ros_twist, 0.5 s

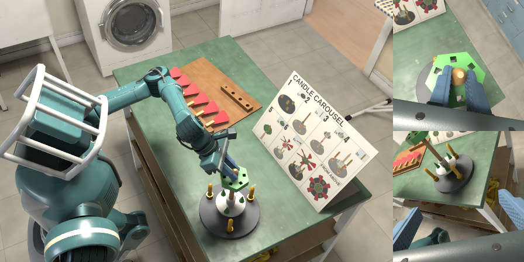R 318 -363 215, 57 65 -50, 58 -75 -31, 110. L 496 -92 251, 55 -32 -77, -51 -86 0, 20. Base. Camera 224 -644 1180, 17 61 -77, 96 -27 0

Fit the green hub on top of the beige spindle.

right_twist: {linear: {x: 0.000, y: 0.000, z: 0.000}, angular: {x: 0.00, y: 0.00, z: 0.00}}
right_gripper: {position: 0.110}
left_twist: {linear: {x: 0.000, y: 0.000, z: -0.008}, angular: {x: 0.00, y: 0.00, z: 0.00}}
left_gripper: {position: 0.033}
cmd_vel: {linear: {x: 0.000, y: 0.000}, angular: {z: 0.000}}
